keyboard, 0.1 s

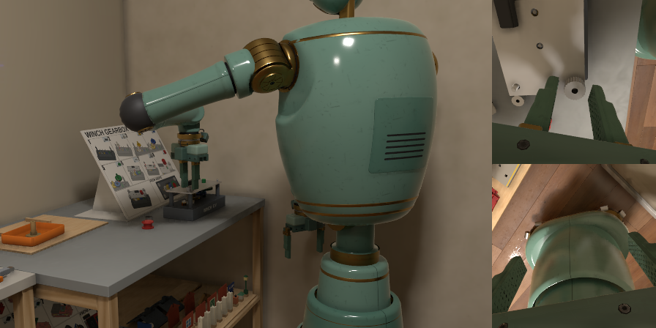R 181 519 1566, 0 100 0, 88 0 48, 110. L -166 293 1503, 0 100 0, 77 0 -64, 34. Base. Camera 1202, 0 15 99, 100 0 0

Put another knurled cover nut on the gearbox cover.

L> a2 r7 w8 q10
